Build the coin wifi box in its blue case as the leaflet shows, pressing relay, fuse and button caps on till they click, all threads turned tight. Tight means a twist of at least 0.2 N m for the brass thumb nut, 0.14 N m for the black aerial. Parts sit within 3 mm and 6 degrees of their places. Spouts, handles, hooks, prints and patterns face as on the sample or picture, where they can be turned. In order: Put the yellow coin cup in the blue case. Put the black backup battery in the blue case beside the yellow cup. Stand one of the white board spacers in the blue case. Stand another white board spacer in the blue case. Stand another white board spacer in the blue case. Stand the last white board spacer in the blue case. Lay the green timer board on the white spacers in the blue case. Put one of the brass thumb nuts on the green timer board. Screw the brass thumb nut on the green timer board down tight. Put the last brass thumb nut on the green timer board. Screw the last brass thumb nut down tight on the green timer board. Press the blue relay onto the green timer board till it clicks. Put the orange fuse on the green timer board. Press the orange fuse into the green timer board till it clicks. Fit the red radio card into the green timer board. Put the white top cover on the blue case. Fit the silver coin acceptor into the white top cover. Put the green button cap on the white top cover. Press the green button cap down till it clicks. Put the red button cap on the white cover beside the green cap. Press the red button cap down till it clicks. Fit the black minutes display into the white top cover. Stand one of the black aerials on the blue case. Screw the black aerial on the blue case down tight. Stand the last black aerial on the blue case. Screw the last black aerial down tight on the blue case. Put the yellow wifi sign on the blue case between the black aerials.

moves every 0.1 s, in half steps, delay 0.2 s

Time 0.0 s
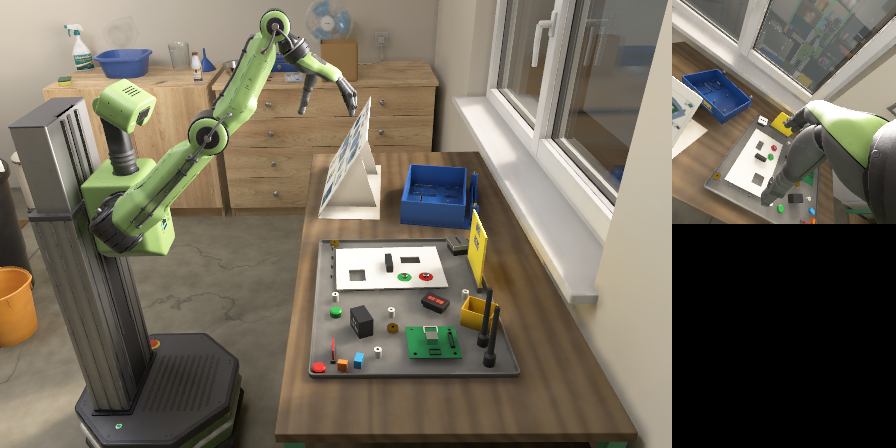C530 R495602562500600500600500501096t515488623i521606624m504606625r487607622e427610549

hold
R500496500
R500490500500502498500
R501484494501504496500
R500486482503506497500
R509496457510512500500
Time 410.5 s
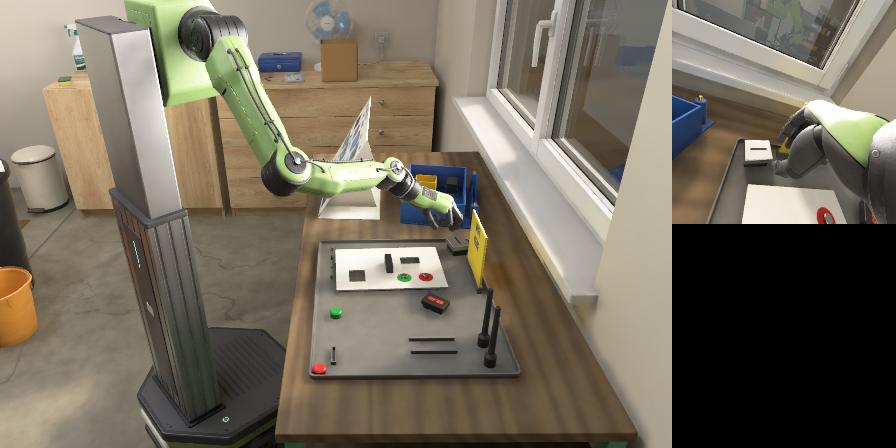C530 R570682562527595517593479471028t515525625i524569626m506568626r490540566e473624522

R486504488500496500500
R470510479500492500500
R453514470499490502500
R442516464498486504500
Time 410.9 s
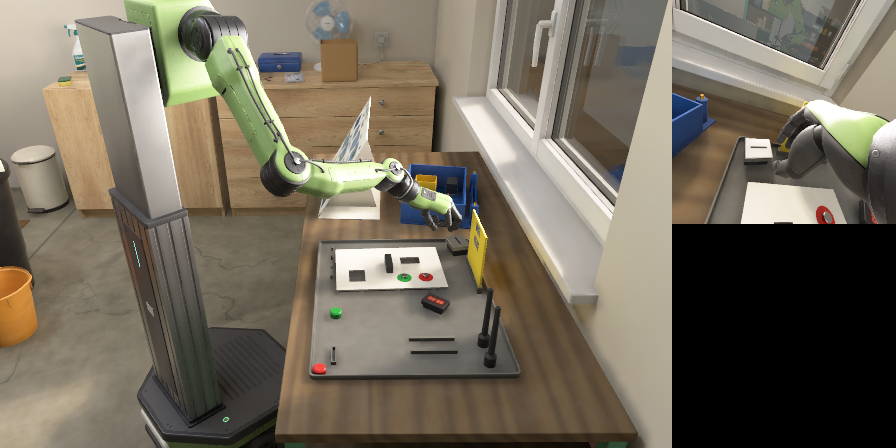C530 R568683560526595517594479473028t515525625i524569626m506568626r490540566e473623521

R429520462499482506500
R420524464502480510500
R415522469504480511500
R418520472503482513500
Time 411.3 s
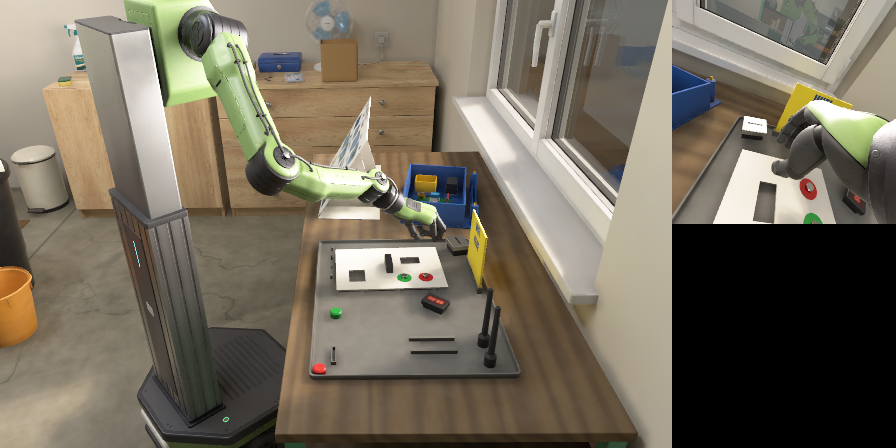C530 R556686553522596519597482483028t515525625i524569626m506568626r490540566e467616509

R424518478503484513500
R434514480503486513500
R448510487504490511500
R462506490503494508500
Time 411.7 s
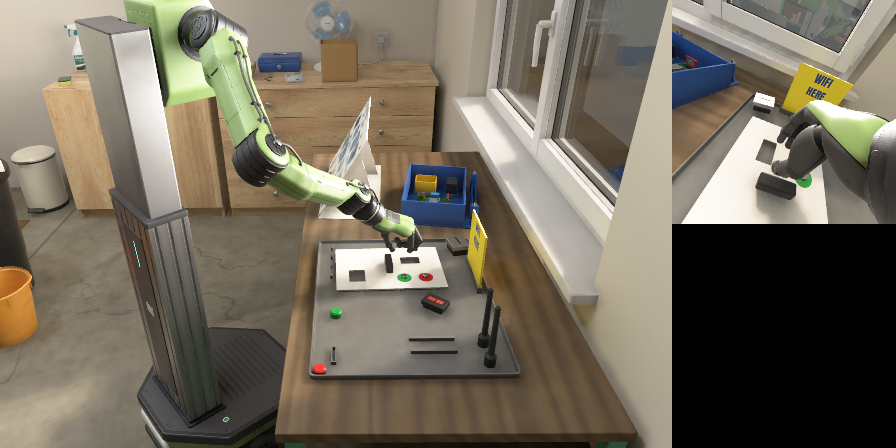C530 R539691548510597524599491495028t515525625i524569626m506568626r490540566e463606499

R479504494502496505500
hold
hold
hold
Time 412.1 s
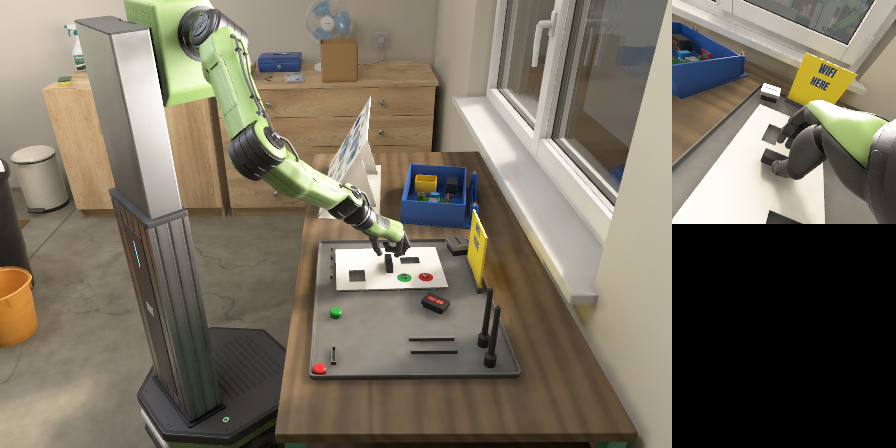C530 R532692546505597526600495500028t515525625i524569626m506568626r490540566e462601496

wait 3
R500516500501500498500
R503532499500500496500
R503536499500500496500
R502530501t500505500i500494500m500495500
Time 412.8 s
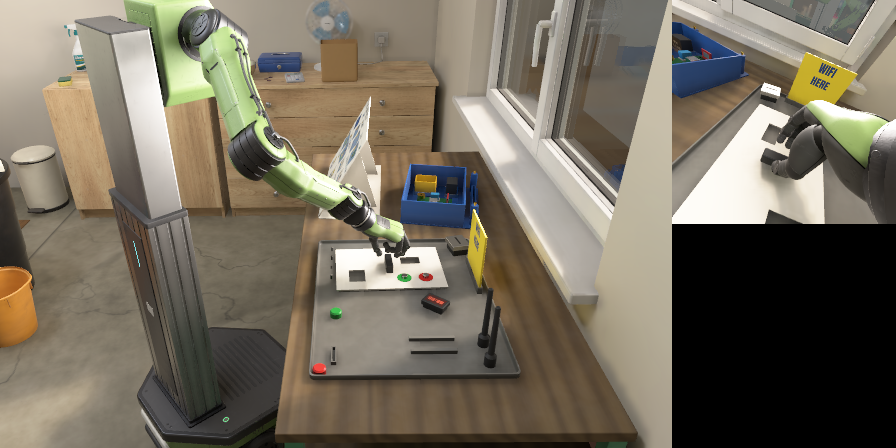C530 R532693546505597526600495500028t515525625i524569626m506568626r490540566e462602496

R500518500t500506500
Rt500506500i500493500m500494500
R500500500500500500500t500505500i500493500m500494500
R500500500t500505500i500495500m500494500
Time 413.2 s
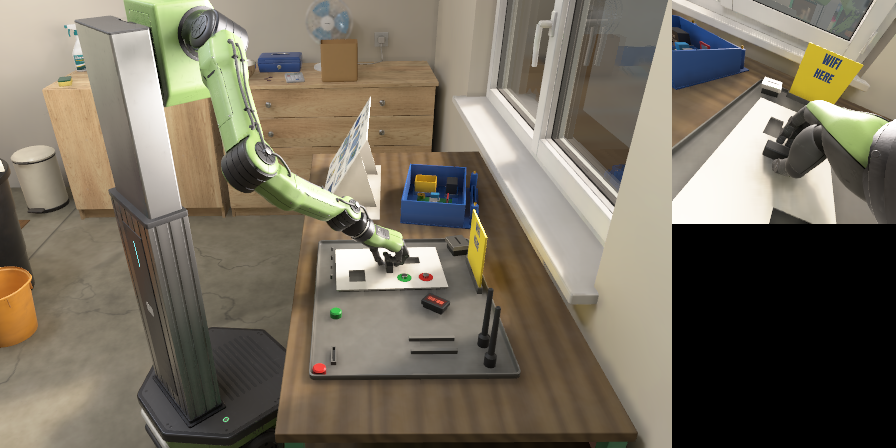C530 R533699546507596526600493500021t515528625i524564626m506565626r490540566e457610500

Rt500502499i500497499m500499499
Rt501509497i499496498m500497498r500500499
Rt501516495i499493497m500495497r500500497
Rt502519494i498491497m500492497
R500496500r500500497
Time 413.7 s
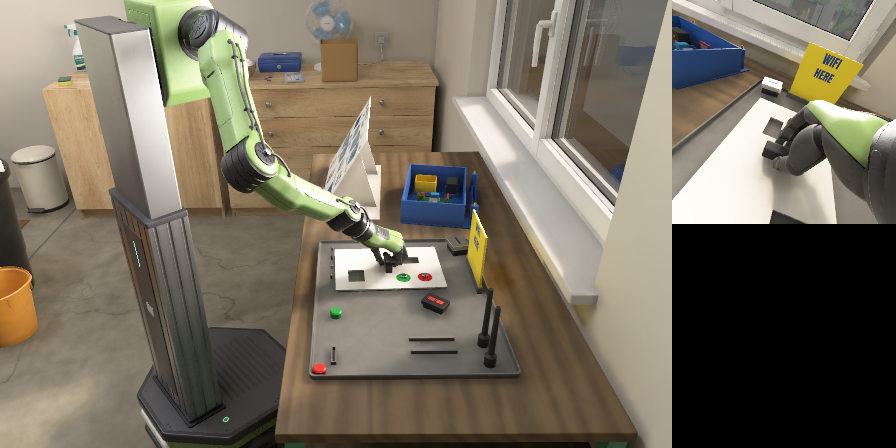C530 R533699546507596526600493500015t515531625i524560626m506561625r490540565e457610500

R500478500499500502500i498490497r500500497
R502458501498500504500
R502440501497500505500r500501497
R499430502496500507500
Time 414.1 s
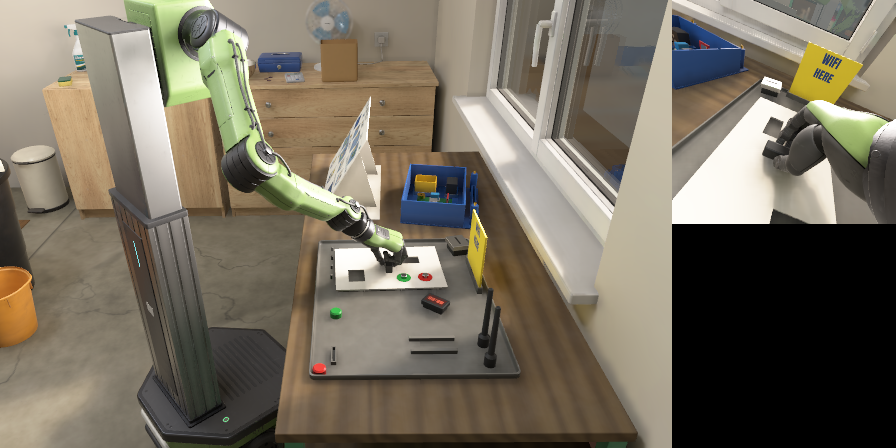C530 R533698546507596526600493499013t515532624i523560626m506561626r490540562e458608499

R499430502493504510500r500501497
R500436504488510510500
R500446504485514504500
R498454504483516498500m499492496r500501499
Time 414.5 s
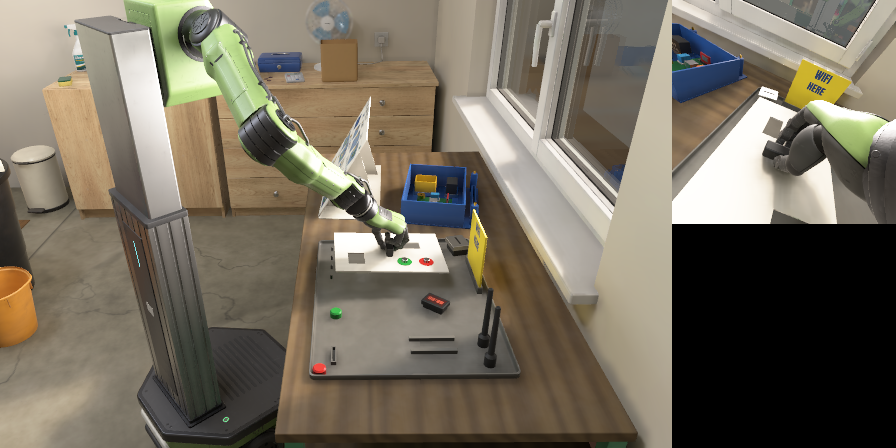C530 R533685546502597522600499498013t515532624i524560626m506561626r490541558e471590494

R496460503487518496500
R496462503489518495500
R497456505487518489500
R497448505484516483500e546462537
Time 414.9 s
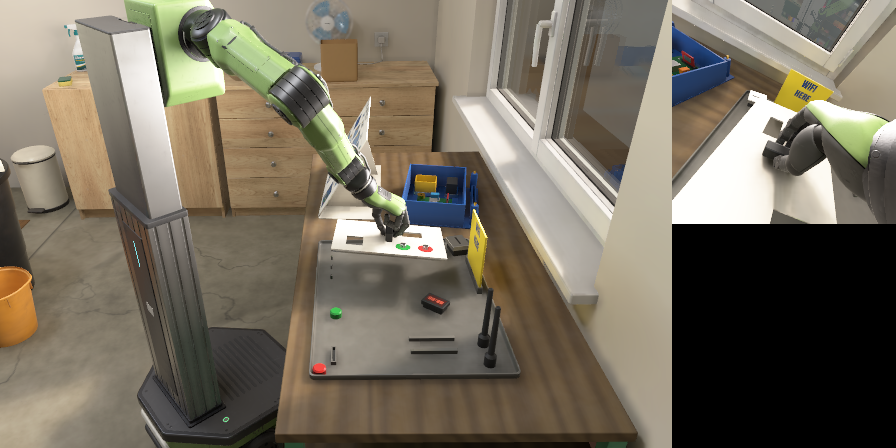C530 R533675546503599512599498487013t515532624i524560626m506560625r490542557e485574498

R504446504484514479500e533474528
R513446502487514478500e504496504
R521446499490514479500e463536470
R535442493491518478500e458542468
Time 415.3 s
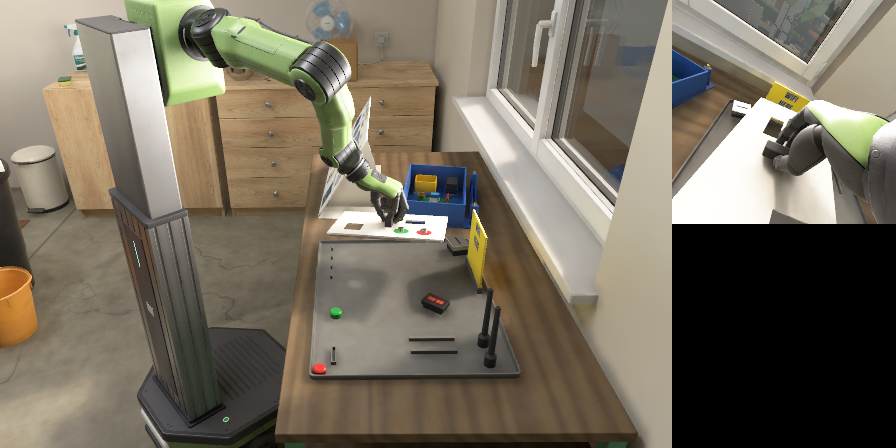C530 R534665547515599501596485476013t515532624i523560626m506560625r490542556e495565505

R549440482493522474500
R556442477494524472500
R559446471496526476500
R558450464498530477500
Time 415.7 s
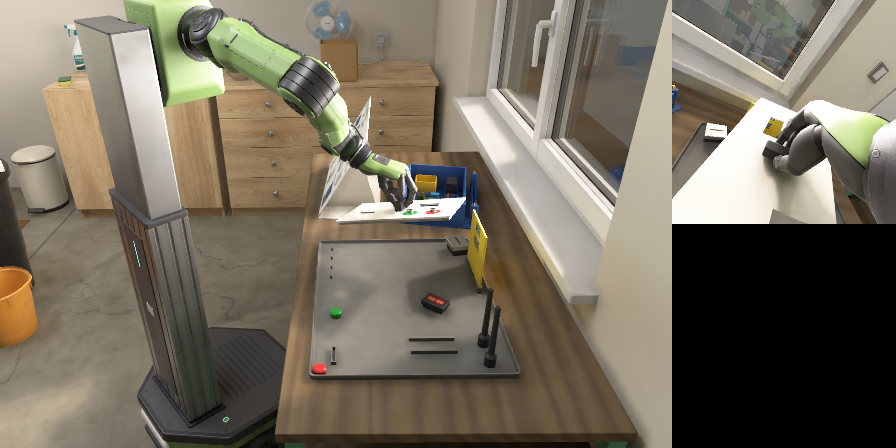C530 R541654544531595491588468465013t515532624i523560626m506560625r490542556e489572500

R553454457501530476500
R548460453501530476500
R548462453502532479500
R546468454503532481500
